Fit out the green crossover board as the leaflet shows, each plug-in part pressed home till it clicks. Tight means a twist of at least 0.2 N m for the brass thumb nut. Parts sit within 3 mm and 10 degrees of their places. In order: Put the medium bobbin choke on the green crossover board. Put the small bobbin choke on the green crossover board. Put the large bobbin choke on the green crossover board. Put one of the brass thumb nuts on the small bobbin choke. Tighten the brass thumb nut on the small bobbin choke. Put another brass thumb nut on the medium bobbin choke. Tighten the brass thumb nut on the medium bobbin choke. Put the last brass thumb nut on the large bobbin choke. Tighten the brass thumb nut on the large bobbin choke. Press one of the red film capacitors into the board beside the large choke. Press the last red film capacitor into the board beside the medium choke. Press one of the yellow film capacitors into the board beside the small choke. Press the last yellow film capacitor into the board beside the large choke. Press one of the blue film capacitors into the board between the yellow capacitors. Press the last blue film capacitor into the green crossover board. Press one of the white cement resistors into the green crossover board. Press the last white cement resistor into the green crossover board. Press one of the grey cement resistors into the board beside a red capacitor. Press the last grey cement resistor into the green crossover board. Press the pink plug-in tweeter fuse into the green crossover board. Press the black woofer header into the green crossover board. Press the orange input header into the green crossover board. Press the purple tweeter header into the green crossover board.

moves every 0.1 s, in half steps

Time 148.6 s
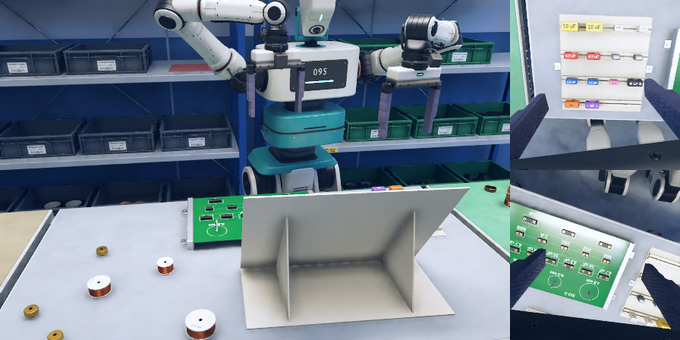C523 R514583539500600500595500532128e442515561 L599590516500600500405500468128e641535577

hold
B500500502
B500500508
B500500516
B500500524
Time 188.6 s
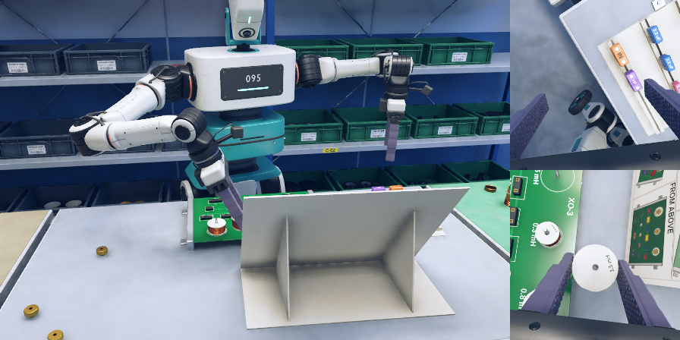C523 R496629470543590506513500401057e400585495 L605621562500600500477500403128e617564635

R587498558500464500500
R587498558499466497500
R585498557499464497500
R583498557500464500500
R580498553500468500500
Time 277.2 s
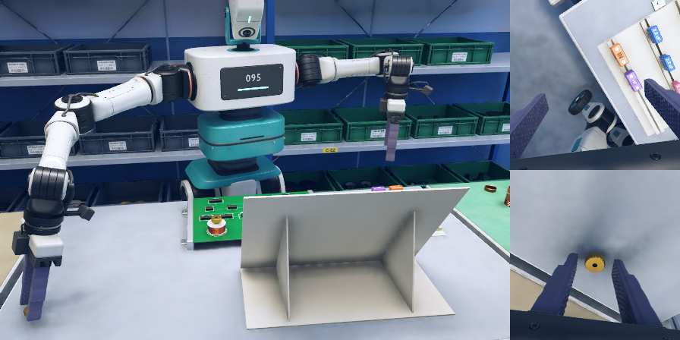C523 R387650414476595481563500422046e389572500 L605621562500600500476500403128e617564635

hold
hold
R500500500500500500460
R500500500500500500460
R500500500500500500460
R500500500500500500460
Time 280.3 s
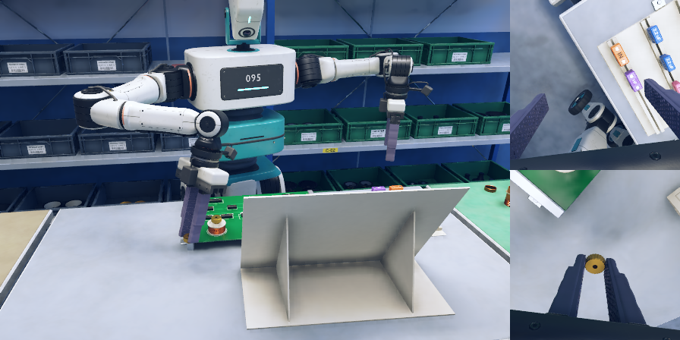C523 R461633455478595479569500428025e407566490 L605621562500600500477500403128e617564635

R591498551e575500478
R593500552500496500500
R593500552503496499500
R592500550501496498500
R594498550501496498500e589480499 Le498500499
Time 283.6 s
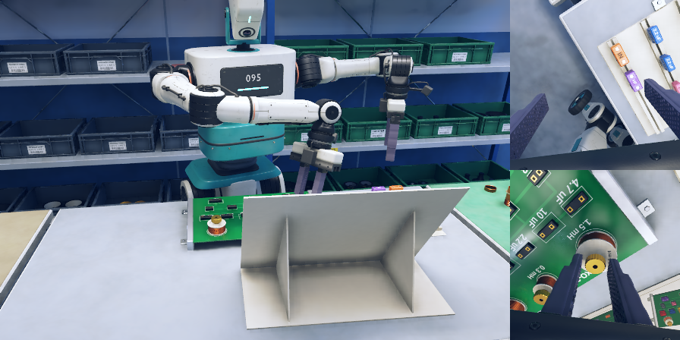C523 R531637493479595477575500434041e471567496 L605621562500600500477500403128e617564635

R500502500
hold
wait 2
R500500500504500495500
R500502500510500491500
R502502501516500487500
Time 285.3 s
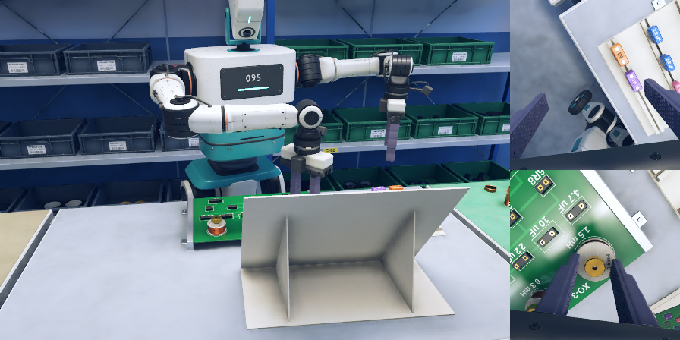C523 R532638493500600500575500434031e457571490 L605621562500600500477500403128e617564635

hold
R500500500500500500474
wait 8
R500500500500546500500
R500502500500590500500
R500502500500604500500
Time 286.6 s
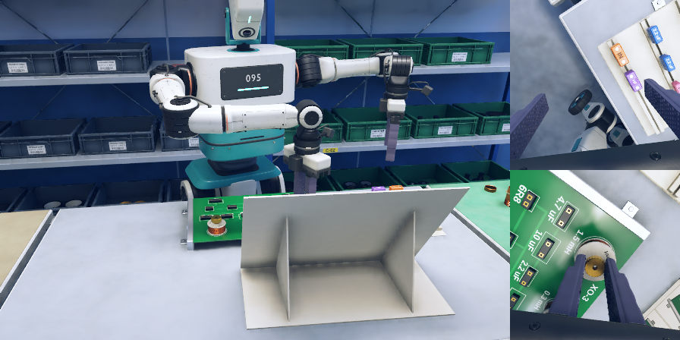C523 R531638493500600500549500413025e457572490 L605621562500600500477500403128e617564635

R500502500500606500500
R500502500500606500500
R500502500501604498500
R500502500501604498500
R500502500500606500500
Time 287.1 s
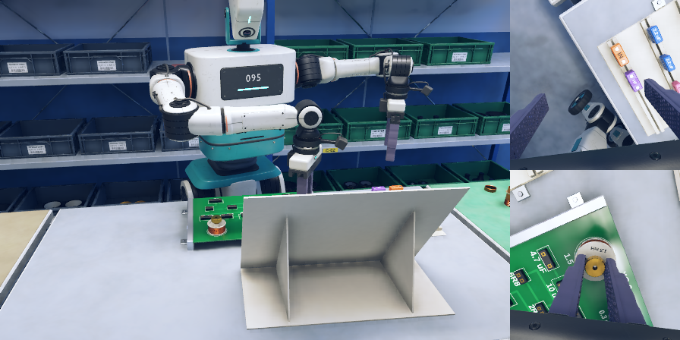C523 R531638493500600500452500412025e456573490 L605621562500600500477500403128e617564635

R500502500500606500500
R500502500500606500500
R500502500500606500500
R500502500500606500500
R500502500500604500500
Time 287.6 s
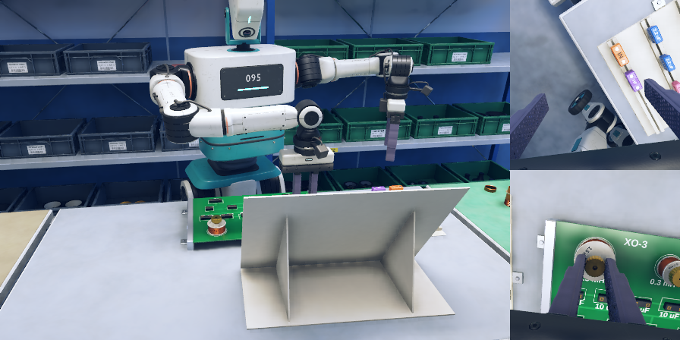C523 R531638493500600500400500496025e457575490 L605621562500600500477500403128e617564635

R500502500500604500500
R500502500500606500500
R500502500501606498500
R500502500501606498500
R500502500500596500510
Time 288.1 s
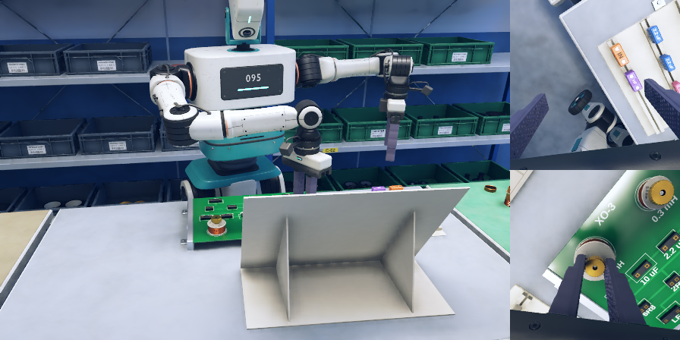C523 R532638493500600500444500583025e457577490 L605621562500600500477500403128e617564635

R500502500500552500500
R500502500500500500500
R500502500500448500500
R500500500500410500500
R500498500500396500500
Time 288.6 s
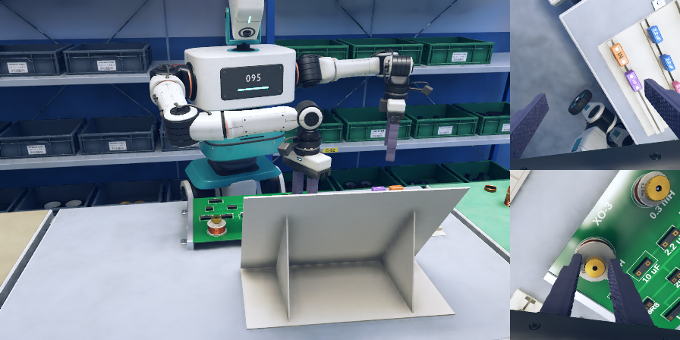C523 R531638493500600500432500574035e457576490 L605621562500600500477500403128e617564635

R500498500500394500500
R500500500500392500500
R500500500500392500500
R500500500500394500500
R500500500500394500500
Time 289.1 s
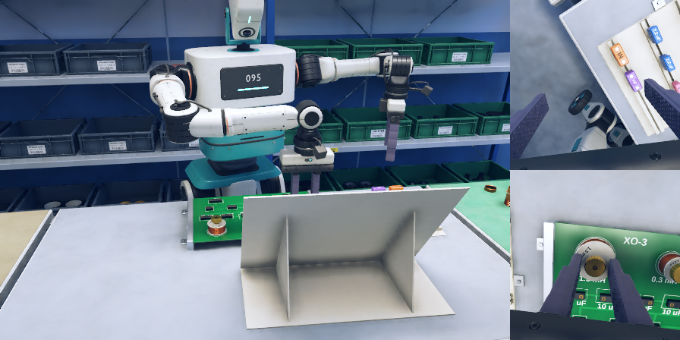C523 R531638493500600500402500480035e457574490 L605621562500600500477500403128e617564635

R500500500500394500500
R500500500500394500500
R501500498500394500500
R500500500500394500500
R500500500500394500500
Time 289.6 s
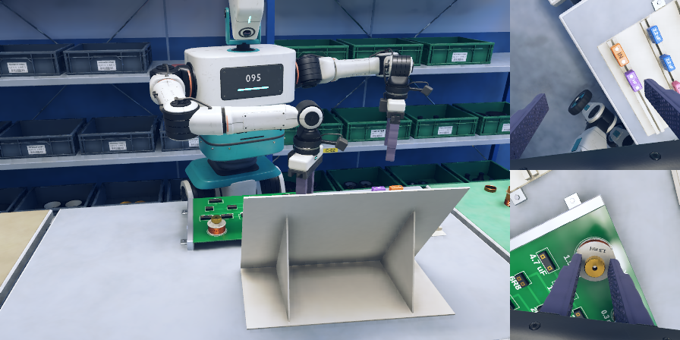C523 R531638493500600500466499406035e457573490 L605621562500600500476500403128e617564635

R500500500500394500500
R500500500502394501500
R500500500500394500500
R500500500500394500500
R500500500500394500500
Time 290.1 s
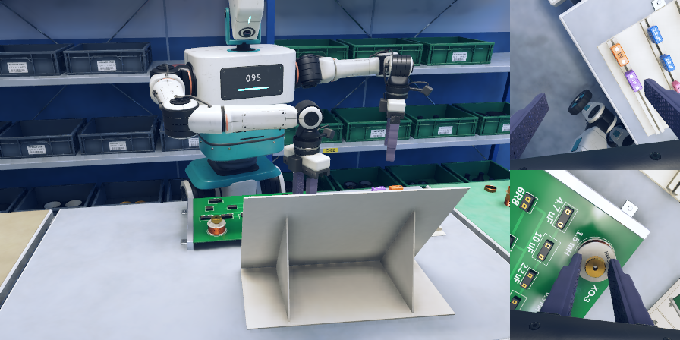C523 R531638493500600500563500423035e456571490 L605621562500600500476500403128e617564635

R500500500500392500500
R500500500500392500500
R500500500500394500500
R500500500500394500500
R500500500500394500500
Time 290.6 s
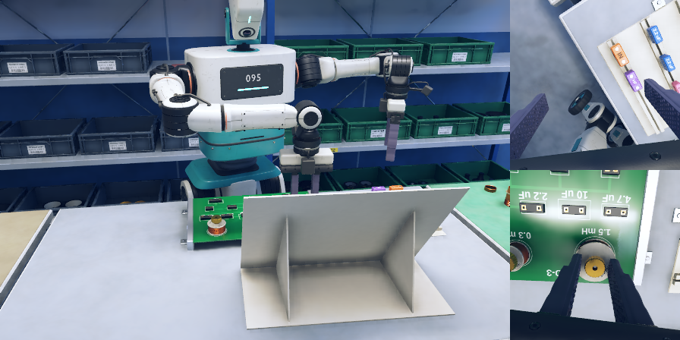C523 R532638493501600500599499515035e456570489 L605621562500600500477500403128e617564635

R500500500499394502500
R500500500499394502500
R500500500500394500500
R500500500500394500500
R500500500500400500464
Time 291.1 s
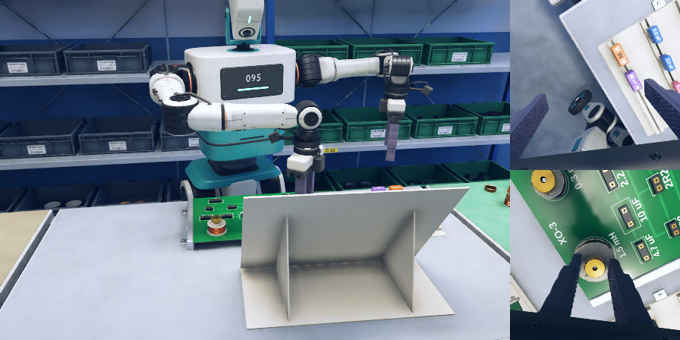C523 R531638493500600500539500592035e456570489 L605621562500600500477500403128e617564635

R500500500500436500500
R500500500500474500500
R500500500500492500500
hold
hold
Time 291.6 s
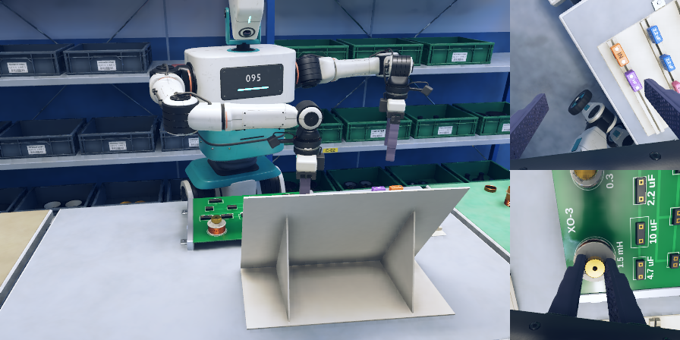C523 R531638493500600500509500600026e456569489 L605621562500600500477500403128e617564635

hold
hold
R500500500500546500500
R500500500500594500500
R500500500500608500500
R500500500500608500500
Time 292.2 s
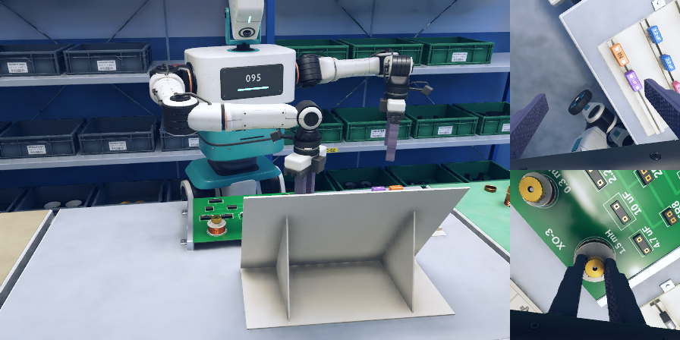C523 R531638493500600500569500573026e456570489 L605621562500600500477500403128e617564635

R500500500500608500500
R500500500500608500500
R500500500500608500500
R500500500500608500500
R500500500500608500500
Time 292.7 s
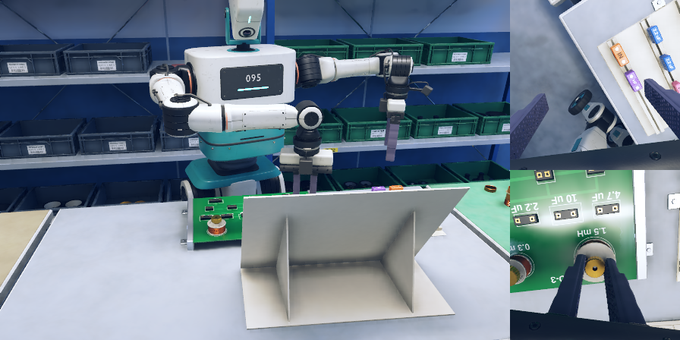C523 R532638493500600500597500477026e456571489 L605621562500600500477500403128e617564635

R500500500500608500500
R500500500500610500500
R500500500500610500500
R500500500500608500500
R500500500500608500500
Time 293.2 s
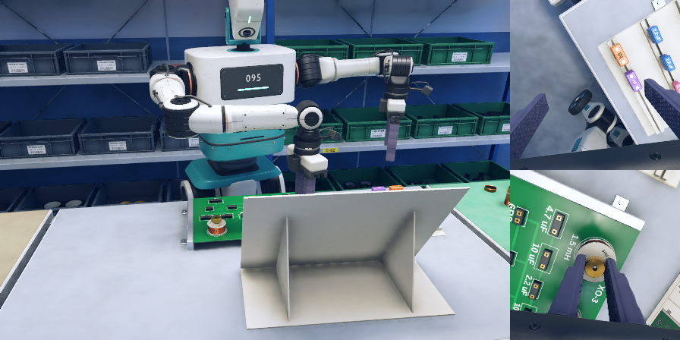C523 R532638493500600500539500408026e457571490 L605621562500600500477500403128e617564635

R500500500500608500500e497512501
R500500500500608500500
R500500500500608500500
R500500500500608500500
R500500500500608500500
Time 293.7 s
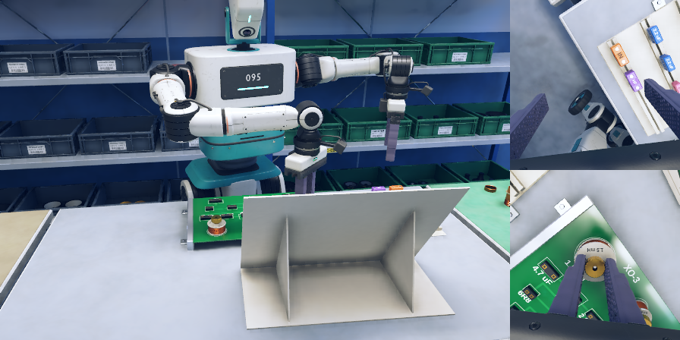C523 R532638493500600500432500427026e457574490 L605621562500600500476500403128e617564635

R500500500500610500500
R500500500500610500500
R500500500500608500500
R500500500500608500500
R500500500500608500500
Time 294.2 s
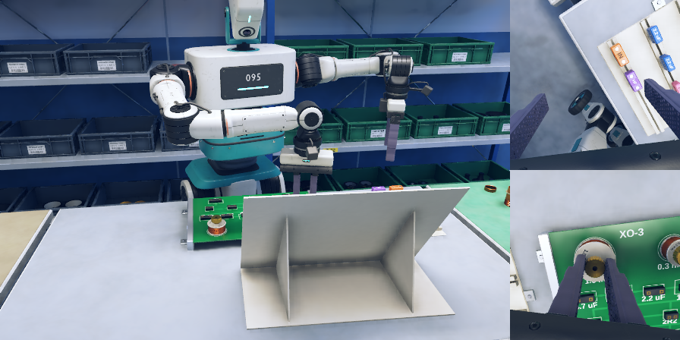C523 R531638493500600500403500523026e457576490 L605621562500600500477500403128e617564635

R500500500500608500500
R500500500500608500500
R500500500500608500500
R500500500500600500510
R500500500500554500500
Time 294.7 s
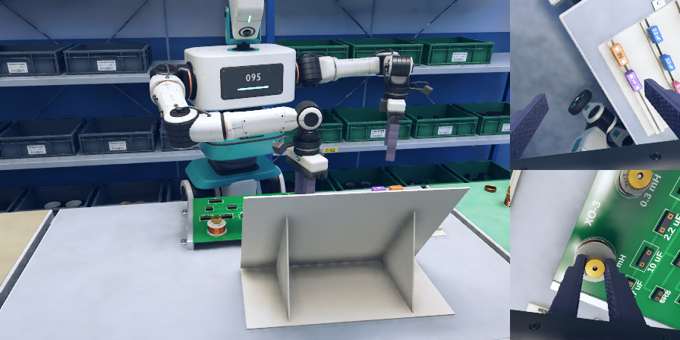C523 R531639493500600500463500593026e457578490 L605621562500600500477500403128e617564635

R500500500498500499500
R500498500498448499500
R500498500500410500500
R500500500500396500500
R500502500500394500500
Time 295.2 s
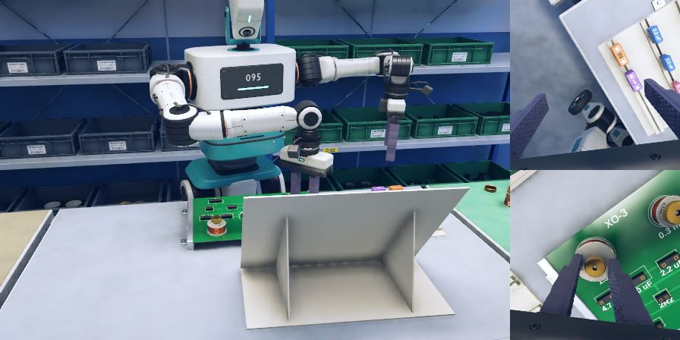C523 R531638493500600500413500550036e456576490 L605621562500600500477500403128e617564635

R500500500500394500500
R500500500500394500500
R500500500500394500500
R500500500500394500500
R500500500500394500500
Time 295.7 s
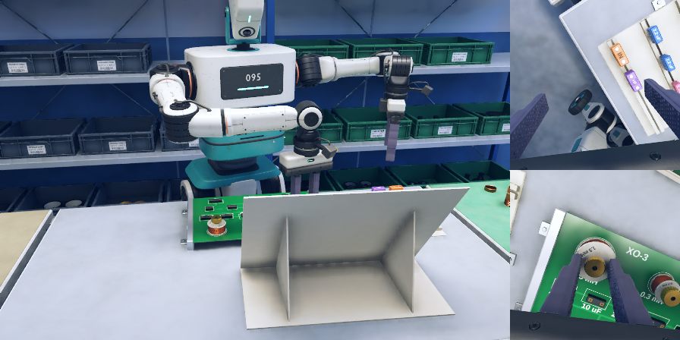C523 R531638493500600500413500452036e456574490 L605621562500600500477500403128e617564635

R500500500500394500500
R500500500500394500500
R500500500500392500500
R502500501500392500500
R500500500500394500500
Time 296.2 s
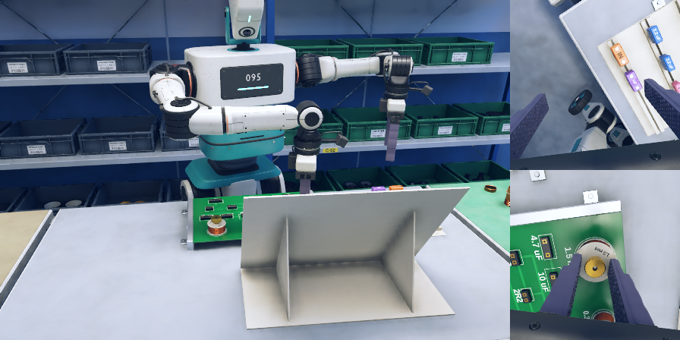C523 R532638493500600500497500400036e457573490 L605621562500600500477500403128e617564635

R500500500500394500500
R500500500500394500500
R500500500500394500500
R500498500500394500500
R500498500500394500500
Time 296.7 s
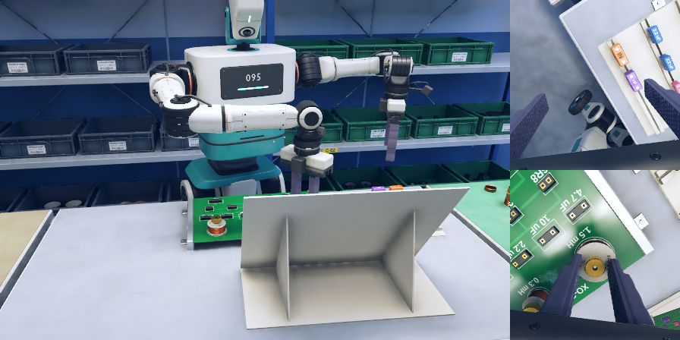C523 R532638493500600500584500446036e457571490 L605621562500600500477500403128e617564635

R500500500500394500500
R500502500500394500500
R500500500500394500500
R500500500499394502500
R500500500499394502500
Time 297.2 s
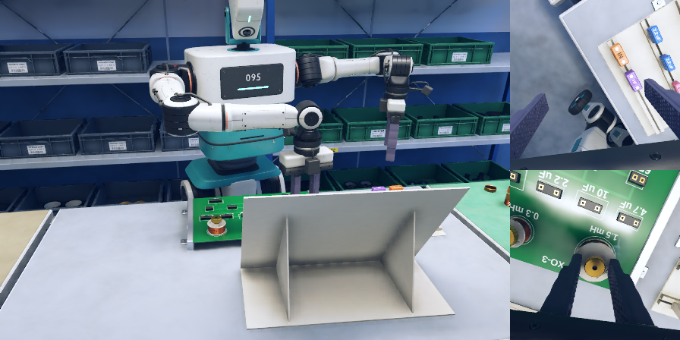C523 R532638493500600500590500544036e457570490 L605621562500600500477500403128e617564635

R500500500500394500500
R500500500500394500500
R500500500500394500500
R500500500500400500464
R500500500500434500500
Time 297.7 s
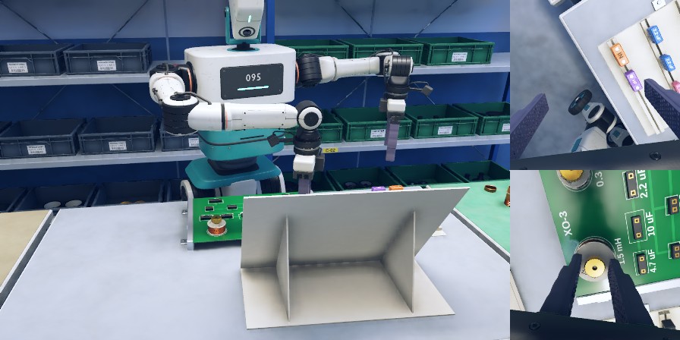C523 R532638493500600500516500599036e456569489 L605621562500600500477500403128e617564635

R500500500500472500500
hold
hold
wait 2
R500500500500546500500
R500500500500594500500
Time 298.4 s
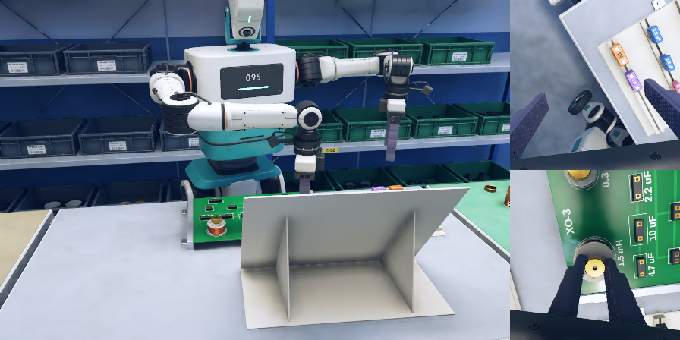C523 R532638493500600500524500597026e456569489 L605621562500600500477500403128e617564635

R500500500500608500500
R500500500500608500500
R500500500500608500500
R500500500500608500500
R500500500500608500500
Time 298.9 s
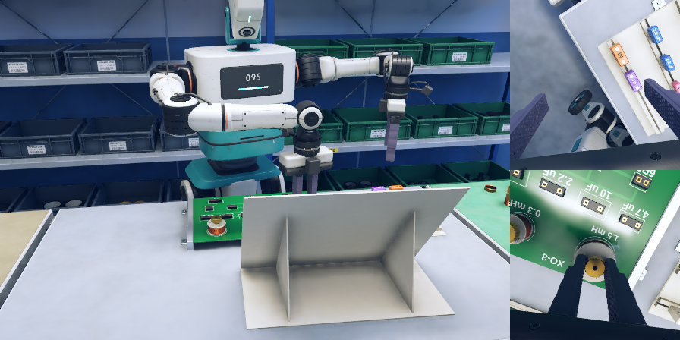C523 R531638493500600500596500529026e456570489 L605621562500600500477500403128e617564635

R500500500500608500500
R500500500500608500500
R500500500500608500500
R500500500500610500500
R500500500500610500500
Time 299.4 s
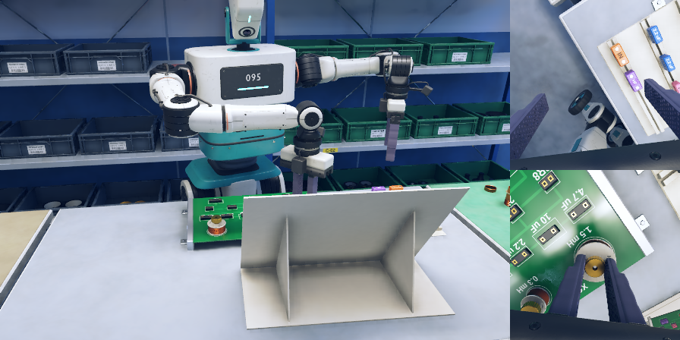C523 R531639493500600500573500431026e457571490 L605621562500600500477500403128e617564635

R500500500500608500500
R500500500500608500500
R500500500501608498500
R500500500501608498500e500514500
R500500500500608500500
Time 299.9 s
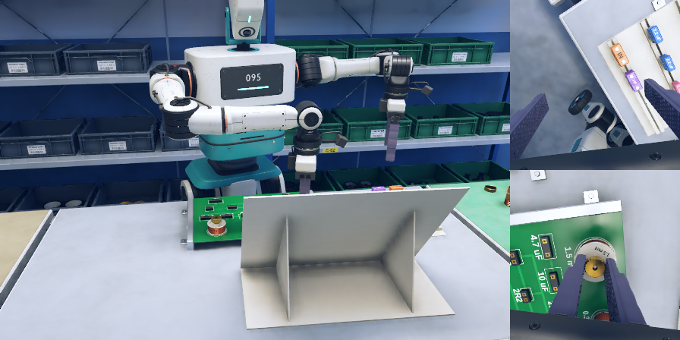C523 R531639493500600500477500403026e457573490 L605621562500600500477500403128e617564635

R500500500500608500500
R500500500500608500500
R500500500500610500500
R500500500500610500500
R500500500500608500500
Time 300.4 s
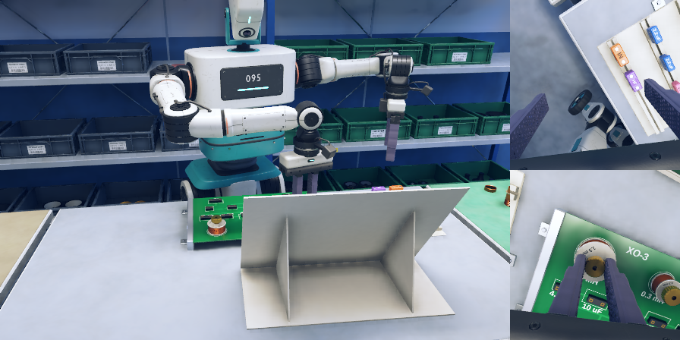C523 R531639493500600500404500472026e457575490 L605621562500600500477500403128e617564635

R500500500500608500500
R500500500500608500500
R500500500500608500500
R500500500500608500500
R500500500500608500500
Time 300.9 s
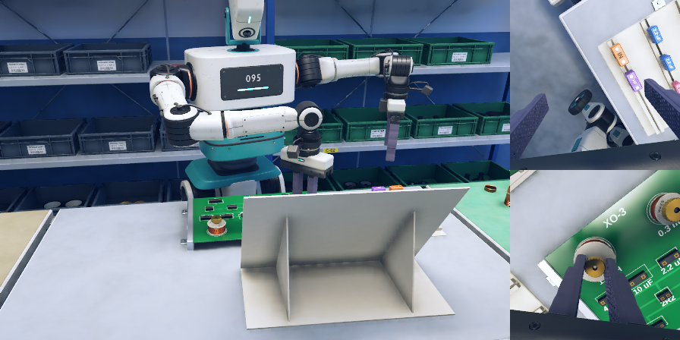C523 R531639493500600500427500569026e457577490 L605621562500600500477500403128e617564635

R500500500500600500510
R500500500500556500500
R500500500500500500500
R500500500500446500500
R500500500500410500500
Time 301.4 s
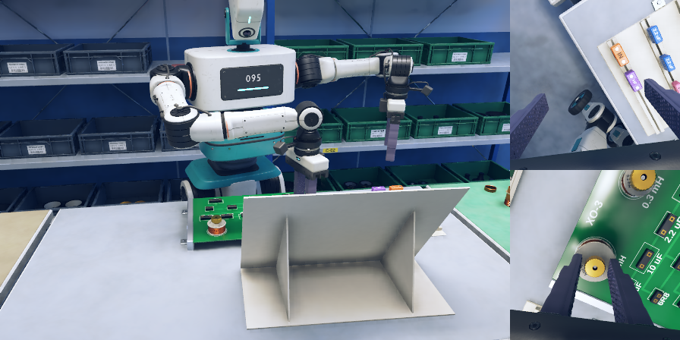C523 R532639493500600500448500585036e457577490 L605621562500600500476500403128e617564635

R500500500500396500500
R500500500500394500500
R500500500500394500500
R500500500500394500500
R500500500501394498500
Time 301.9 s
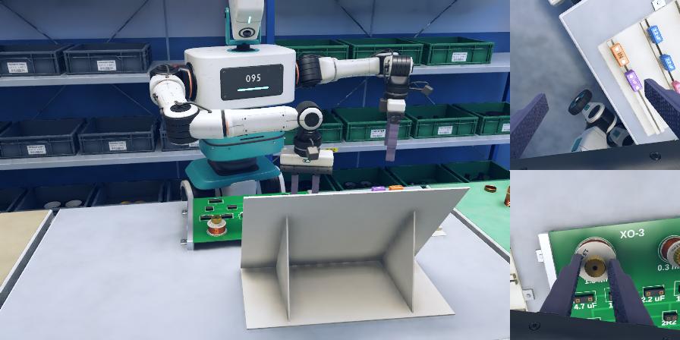C523 R532639493500600500400500501036e457575490 L605621562500600500477500403128e617564635

R500500500501394498500
R500500500500394500500
R500500500500392500500
R500498500500392500500
R500498500498394499500
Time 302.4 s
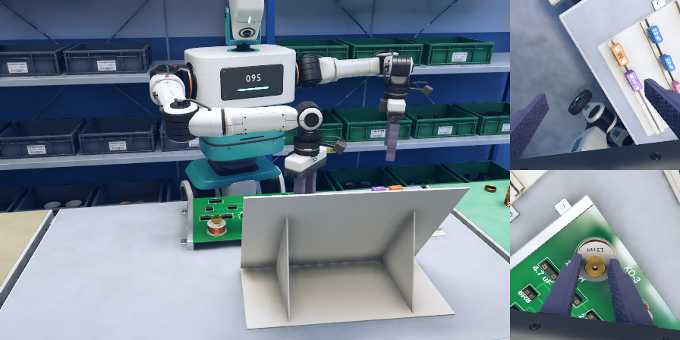C523 R531639493500600500448500415036e457573490 L605621562500600500477500403128e617564635

R500500500500394500500
R500502500500394500500
R500500500500394500500
R500500500500394500500
R500500500500394500500
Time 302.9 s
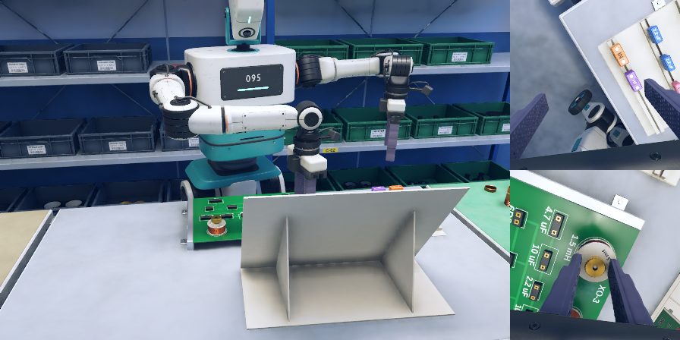C523 R531639493500600500546500411036e456572490 L605621562500600500477500403128e617564635

R500500500500394500500
R500500500500394500500
R500500500500394500500
R500500500500394500500
R500500500499394502500
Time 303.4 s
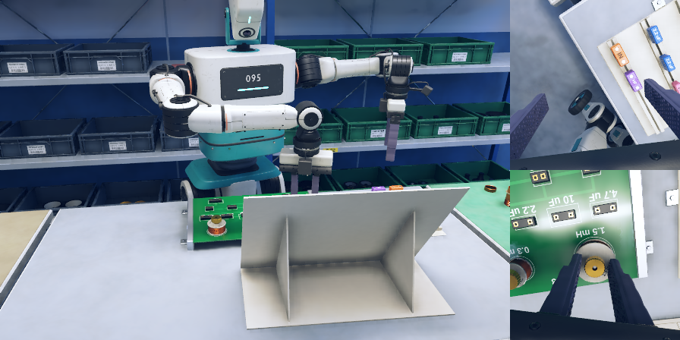C523 R532639493500600500600500493036e456571489 L605621562500600500477500403128e617564635

R500500500499394502500
R500500500500394500500
R500500500500394500500
R500500500500392500500
R500500500500392500500
